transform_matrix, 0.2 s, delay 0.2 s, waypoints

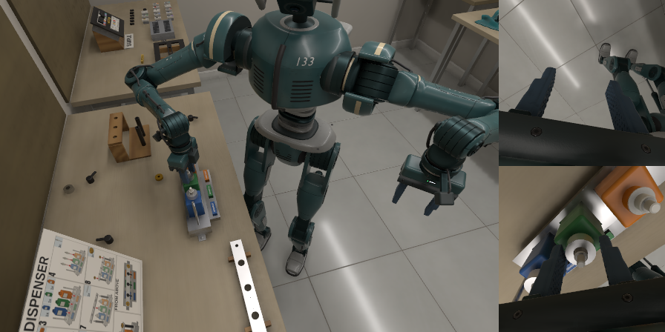R 345 -205 954, -1 0 -100, -97 -26 0, 40. L 258 409 1109, 0 -1 -100, 0 -100 1, 60. Base. Camera 784 287 1687, -57 -34 -74, -50 87 -2
right matrix: 0.260 -0.966 -0.005 0.345 -0.966 -0.260 0.003 -0.205 -0.004 0.005 -1.000 0.954; gripper: 0.040
left matrix: 1.000 0.003 -0.002 0.258 0.003 -1.000 -0.007 0.409 -0.002 0.007 -1.000 1.109; gripper: 0.060
base: 0.000 0.000 0.000

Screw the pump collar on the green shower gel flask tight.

right matrix: 0.912 -0.410 -0.005 0.346 -0.410 -0.912 -0.002 -0.205 -0.004 0.004 -1.000 0.955
left matrix: 1.000 -0.005 -0.004 0.258 -0.005 -1.000 -0.004 0.410 -0.004 0.004 -1.000 1.108
